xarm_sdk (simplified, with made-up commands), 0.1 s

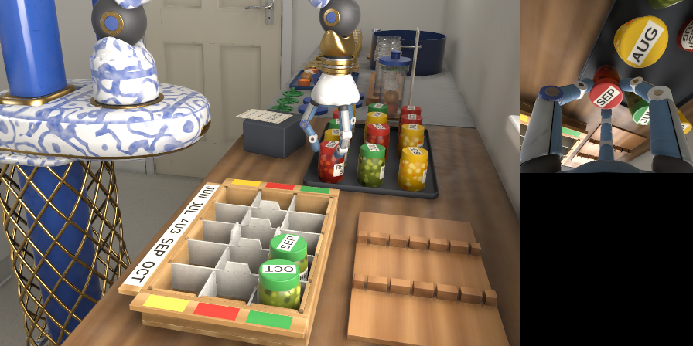R 521 -37 75, 0 0 -100, 100 0 0, 44, tips 0 -30 147, 26 15 147, -26 15 146. Base. Camera 612 -1012 427, -22 89 -39, 97 24 0
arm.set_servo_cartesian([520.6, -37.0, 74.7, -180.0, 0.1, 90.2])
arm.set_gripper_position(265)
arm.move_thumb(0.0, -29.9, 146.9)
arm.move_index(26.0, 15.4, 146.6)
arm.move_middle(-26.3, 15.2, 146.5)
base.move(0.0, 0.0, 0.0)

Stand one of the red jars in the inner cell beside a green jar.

arm.set_servo_cartesian([520.8, -37.2, 74.9, -180.0, 0.1, 90.2])
arm.set_gripper_position(164)
arm.move_thumb(0.0, -10.9, 139.9)
arm.move_index(5.0, 2.4, 136.6)
arm.move_middle(-6.3, 3.2, 137.5)
base.move(0.0, -0.1, 0.0)
